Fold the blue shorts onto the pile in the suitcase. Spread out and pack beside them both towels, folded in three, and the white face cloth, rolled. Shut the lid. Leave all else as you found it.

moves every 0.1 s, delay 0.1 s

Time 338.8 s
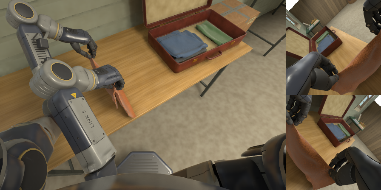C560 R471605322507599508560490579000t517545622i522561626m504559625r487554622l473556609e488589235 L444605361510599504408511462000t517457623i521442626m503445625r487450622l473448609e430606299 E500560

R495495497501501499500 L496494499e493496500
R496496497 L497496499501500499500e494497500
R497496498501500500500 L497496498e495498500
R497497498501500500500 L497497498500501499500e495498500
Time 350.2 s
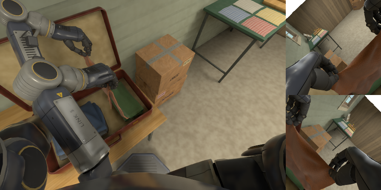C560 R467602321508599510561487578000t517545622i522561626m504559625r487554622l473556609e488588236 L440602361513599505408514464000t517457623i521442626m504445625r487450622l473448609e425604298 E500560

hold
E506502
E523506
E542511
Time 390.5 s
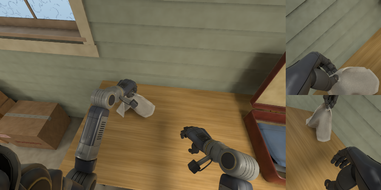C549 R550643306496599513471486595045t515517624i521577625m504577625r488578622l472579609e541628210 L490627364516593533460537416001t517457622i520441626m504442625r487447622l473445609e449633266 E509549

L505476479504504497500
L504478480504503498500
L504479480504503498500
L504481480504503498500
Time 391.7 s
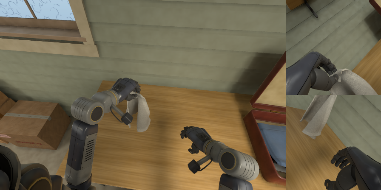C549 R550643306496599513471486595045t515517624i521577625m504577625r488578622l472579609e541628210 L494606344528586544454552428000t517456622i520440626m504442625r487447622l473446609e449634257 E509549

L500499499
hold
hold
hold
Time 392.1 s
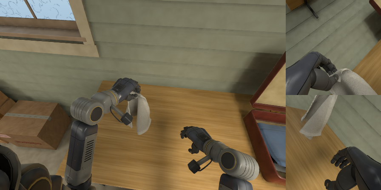C549 R550643306496599513471486595045t515517624i521577625m504577625r488578622l472579609e541628210 L494606344528586543454552428000t517456622i520440626m504442625r487447622l473446609e449634257 E509549

hold
hold
hold
hold
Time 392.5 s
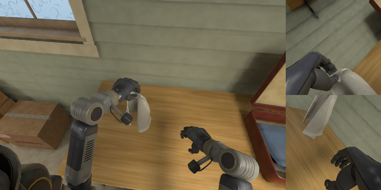C549 R550643306496599513471486595045t515517624i521577625m504577625r488578622l472579609e541628210 L494606344528586543454552428000t517456622i520440626m504442625r487447622l473446609e449634257 E509549

hold
hold
hold
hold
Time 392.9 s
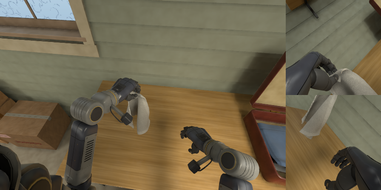C549 R550643306496599513471486595045t515517624i521577625m504577625r488578622l472579609e541628210 L494606344528586543454552428000t517456622i520440626m504442625r487447622l473446609e449634257 E509549

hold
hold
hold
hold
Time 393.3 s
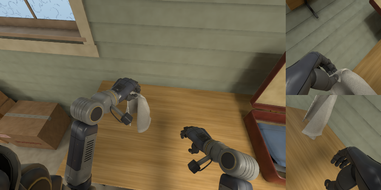C549 R550643306496599513471486595045t515517624i521577625m504577625r488578622l472579609e541628210 L494606344528586543454552428000t517456622i520440626m504442625r487447622l473446609e449634257 E509549

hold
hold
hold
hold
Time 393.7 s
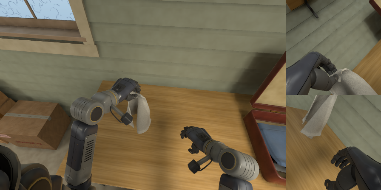C549 R550643306496599513471486595045t515517624i521577625m504577625r488578622l472579609e541628210 L494606344528586543454552428000t517456622i520440626m504442625r487447622l473446609e449634257 E509549

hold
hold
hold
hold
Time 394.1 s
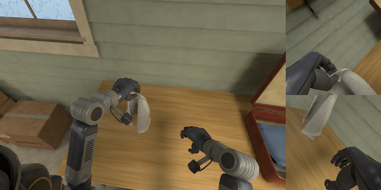C549 R550643306496599513471486595045t515517624i521577625m504577625r488578622l472579609e541628210 L494606344528586543454552428000t517456622i520440626m504442625r487447622l473446609e449634257 E509549

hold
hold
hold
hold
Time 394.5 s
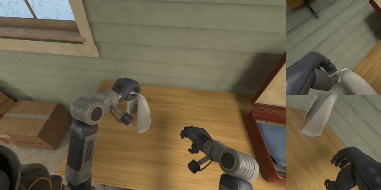C549 R550643306496599513471486595045t515517624i521577625m504577625r488578622l472579609e541628210 L494606344528586543454552428000t517456622i520440626m504442625r487447622l473446609e449634257 E509549

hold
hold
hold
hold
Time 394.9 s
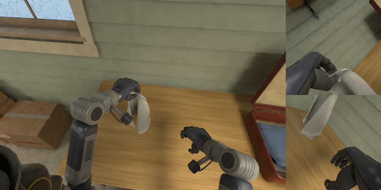C549 R550643306496599513471486595045t515517624i521577625m504577625r488578622l472579609e541628210 L494606344528586543454552428000t517456622i520440626m504442625r487447622l473446609e449634257 E509549

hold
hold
R499499501500500502500 L500499499500503500500
R498499504499500504500 L500499499500506500500
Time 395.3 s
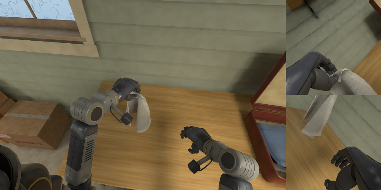C549 R549642307494599513471486595045t515517624i521577625m504577625r488578622l472579609e541629211 L494606344529586543453552428000t517456622i520440626m504442625r487447622l473446609e449634258 E509549

R497500506498501506500 L500499499500508500500
R497500507497501507500 L500499499500509500500
R497500507497501508500 L499498499500510500500
R496500508497501508500 L499497499500510500500
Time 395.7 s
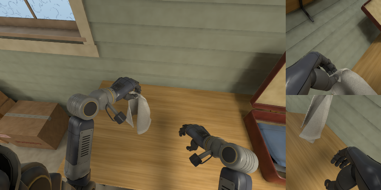C549 R548643309486599510473487595045t515517624i521577625m504577625r488578622l472579609e543630215 L495606344533586539445551434000t517456622i520440626m504442625r487447622l473446609e449634260 E509549

R496500509497501509500 L499498500500511500500
R496500509497501510500 L499499500500513500500
R496500510497501510500 L500499500500514501500
R495500511496501511500 L500498500500514501500
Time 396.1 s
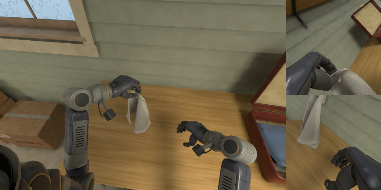C549 R546643313472596505476488596045t515517624i521577625m504577625r488578622l472579609e547632221 L494605344540586532434551445000t518456622i520440626m504442625r487447622l473446609e447633265 E509549

R495500512496501511500 L500498500500515500500
R495500512496501512500 L500498500499515500500
R495501511496502512500 L500498500499515500500
R495501511496502512500 L500498499500515500500
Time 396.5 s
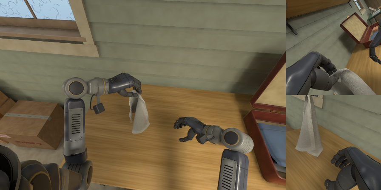C549 R543643319456590499480491597045t515517624i521577625m504577625r488578622l472579609e552634227 L495605344545586522423550461000t518456622i520440626m504442625r487447621l473446609e445630273 E509549

R495501512496501512500 L500498499500515500500
R495501512496501511500 L500498500500515500500e491490519
R495501511497502511500 L500498500500515500500
R494500511497502511500 L500498500500514500500
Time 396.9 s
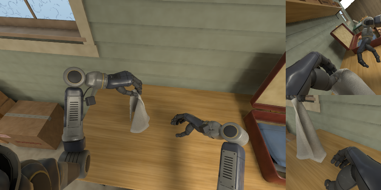C549 R540644325439579495484494598045t515517624i521577625m504577625r488578622l472579609e556634233 L495604344549586510415550482000t518456622i520440626m504442625r487447621l473446609e441626283 E509549

R495500510496501511500 L500498500500514500500
R495501509496501510500 L501498500500513500500
R496501509497501509500 L501498500500512500500
R496501508498501509500 L501498499500511501500
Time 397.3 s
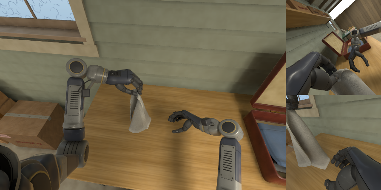C549 R537644329428569491486497599045t515517624i521577625m504577625r488578622l472579609e559634237 L495604344550586500414550499000t519456622i520440626m504443625r487447621l473446609e440622290 E509549

R497501507498501508500 L501499499500510501500
R497500506498501507500 L500499499500509500500
R497500506498501506500 L500498499500508500500
R497500504498501505500 L500498499500507500500i500519493
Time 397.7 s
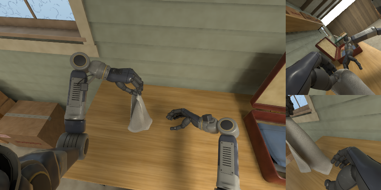C549 R536644332421561490487499599045t515517624i521577625m504577625r488578622l472579609e560634239 L495604344549587493414550510000t519456622i520440626m504443625r487447621l473446609e439619294 E509549

R498500502
L500499499500501500500
Lr500501500
hold
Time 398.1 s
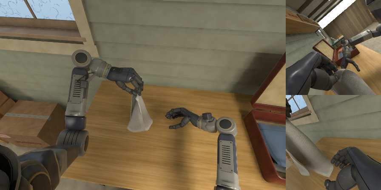C549 R535644333419558490488500599045t515517624i521577625m504577625r488578622l472579609e560634240 L495603344549587490414550514000t520456622i523441626m504443625r487447621l473446609e439617296 E509549

hold
L500500499
hold
L501501498
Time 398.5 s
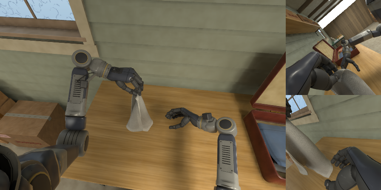C549 R535644333419558490488500599045t515517624i521577625m504577625r488578622l472579609e560634240 L495603344549587491414550514000t520456622i523441626m504443625r487448621l473446609e439617296 E509549

hold
hold
hold
hold
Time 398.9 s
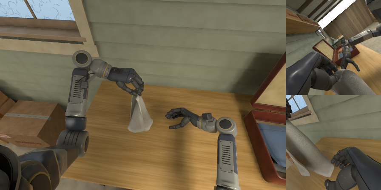C549 R535644333419558490488500599045t515517624i521577625m504577625r488578622l472579609e560634240 L496604344549587491414550514000t520456622i523441626m504443625r487448621l473446609e440618296 E509549

hold
hold
hold
hold
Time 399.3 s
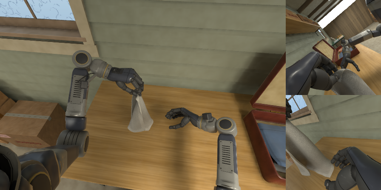C549 R535644333419558490488500599045t515517624i521577625m504577625r488578622l472579609e560634240 L496604344549587491414550514000t520456622i523441626m504443625r487448621l473446609e440618296 E509549

hold
hold
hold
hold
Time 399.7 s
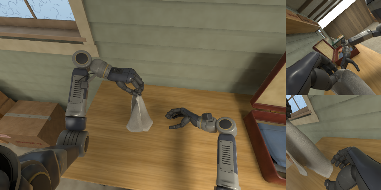C549 R535644333419558490488500599045t515517624i521577625m504577625r488578622l472579609e560634240 L495604344549587491414550514000t520456622i523441626m504443625r487448621l473446609e440618296 E509549

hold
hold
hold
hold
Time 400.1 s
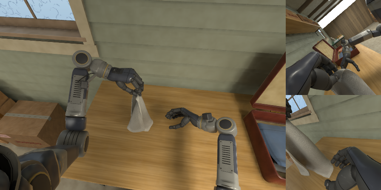C549 R535644333419558490488500599045t515517624i521577625m504577625r488578622l472579609e560634240 L495604344549587491414550514000t520456622i523441626m504443625r487448621l473446609e440618296 E509549

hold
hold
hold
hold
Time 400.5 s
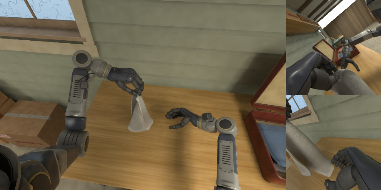C549 R535644333419558490488500599045t515517624i521577625m504577625r488578622l472579609e560634240 L495604344549587491414550514000t520456622i523441626m504443625r487448621l473446609e440618296 E509549

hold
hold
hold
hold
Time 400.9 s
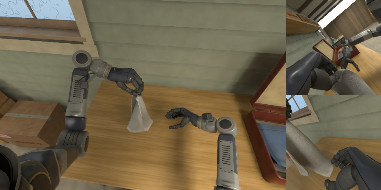C549 R535644333419558490488500599045t515517624i521577625m504577625r488578622l472579609e560634240 L495604344549587491414550514000t520456622i523441626m504443625r487448621l473446609e440618296 E509549

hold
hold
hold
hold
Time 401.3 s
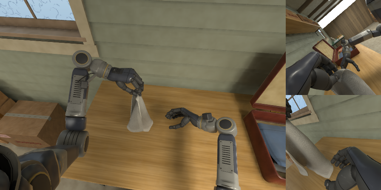C549 R535644333419558490488500599045t515517624i521577625m504577625r488578622l472579609e560634240 L495604344549587491414550514000t520456622i523441626m504443625r487448621l473446609e440618296 E509549

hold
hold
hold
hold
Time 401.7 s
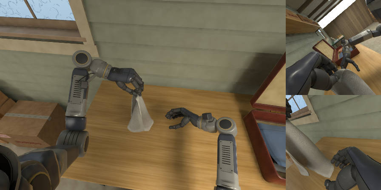C549 R535644333419558490488500599045t515517624i521577625m504577625r488578622l472579609e560634240 L495604344549587491414550514000t520456622i523441626m504443625r487448621l473446609e440618296 E509549

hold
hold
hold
R498501498500500502500r500499500
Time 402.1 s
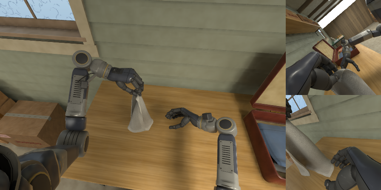C549 R535644333419558490488500599045t515517624i521577625m504577625r488578622l472579609e560634240 L495604344549587491414550514000t520456622i523441626m504443625r487448621l473446609e440618296 E509549

R494502498500500503500t500501500l500499500
R492503498500501503500i500499500m500499500
R490503498499501504500i500501500m500500501r500499500
R489504498499501505500t500505500i500498500m500499500
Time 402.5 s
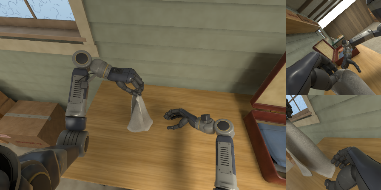C549 R531645333416554490488500599044t515518624i521577625m504576625r488577622l472579609e559634238 L495604344549587491414550514000t520456622i523441626m504443625r487448621l473446609e440618296 E509549

R488505498500501505500t500501500m500499500r500499500l500499500
R487505498500501506500t500504499m500498499 L500499499
R486505498499501506500t500499500i500499500m500498500r500499500l500498500
R484505498499502506500t500503500i500499500m500499500
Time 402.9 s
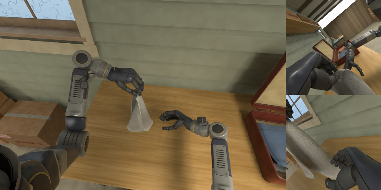C549 R526647333412547491490500599039t515521624i521575625m504575625r488576622l472578609e558634237 L495604344549587491414550514000t520456622i523441626m504443625r487448621l473446609e440618296 E509549

R483506497500502506500t500499500i500499500m500499500r500498500
R483506497500501507500t500503500i500499500
R483506497499501507500t500499500i500499500m500499500l500499500
R483506497499501506500t500503500
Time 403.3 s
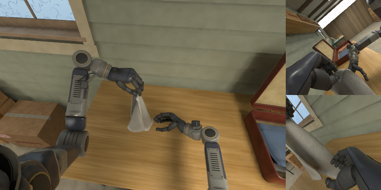C549 R519649332408538492491500600037t515522624i521574625m504574625r488574622l472576609e556634234 L496604344549587491414550514000t520456622i523441626m504443625r487448621l473446609e440618296 E509549

R483505498500501505500t500499500m500499500
R483505498500501504500
R483505498500501503500i500501500
R484504498500500502500i500499500
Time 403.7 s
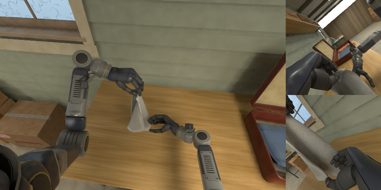C549 R511652332405531493493500600037t515521624i521573625m504573625r488574622l472576609e556634232 L496604344549587491414550514000t520456622i523441626m504443625r487448621l473446609e440618296 E509549

R485504497500500502500
R487504497500500503500
R488503498t500499500i500501500r500498500l500498500
R490502498500500502500t500504500i500499500m500499500r500494500l500494500
